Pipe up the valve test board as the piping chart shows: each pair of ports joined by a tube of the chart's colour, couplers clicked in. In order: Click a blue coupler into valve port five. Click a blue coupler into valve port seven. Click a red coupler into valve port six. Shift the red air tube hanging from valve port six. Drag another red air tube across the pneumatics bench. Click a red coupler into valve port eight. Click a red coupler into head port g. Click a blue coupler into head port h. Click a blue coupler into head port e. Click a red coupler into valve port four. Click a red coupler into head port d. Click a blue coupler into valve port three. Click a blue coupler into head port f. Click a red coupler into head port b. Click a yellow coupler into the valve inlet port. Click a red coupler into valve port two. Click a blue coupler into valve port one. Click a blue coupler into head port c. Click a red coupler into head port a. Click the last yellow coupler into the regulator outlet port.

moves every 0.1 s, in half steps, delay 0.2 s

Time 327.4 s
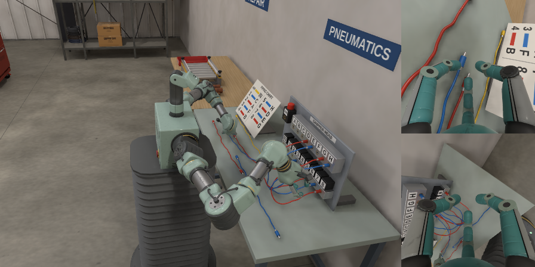C531 R599696478560579513423561484032t500476646i521512647m480512647e517674424 L552766700508564577507423563031t500523646i521489647m479488646e505691698

L500528515t500497499i494503498m505502498
L498520506t500498500i497502500m502501500
L499514502t500499500i498501500m502501500
L498512499t500494498i493504497m508504497
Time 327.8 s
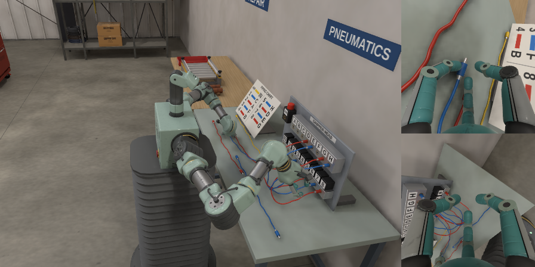C531 R599696478560579513423561484032t500476646i521512647m480512647e517674424 L552772705508564577507423563024t500521646i517490646m482490645e504694698

Lt500498501i499500501m501501501
Lt500498500i496502499m503501499
Lt500495498i489504495m509504496
Lt500494496i489504494m510504495
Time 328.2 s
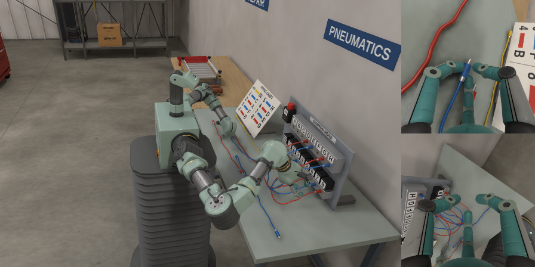C531 R599696478560579513423561484032t500476646i521512647m480512647e517674424 L552773705509563577507423563019t500518646i515493646m484493645e504695698

Lt500492496i486506492m514506493
L498498501t500494497i485506492m515506493
Li485505492m514505492
L498496501i484504492
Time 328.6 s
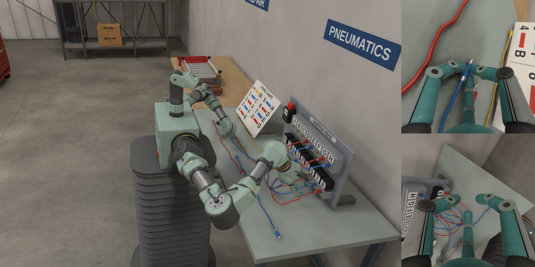C531 R599696478560579513423561484032t500476646i521512647m480512647e517674424 L552774705508564577507423563011t500511642i514496644m486495644e504695698

L498488499
L498478499m513504493
L498466499
L498456501
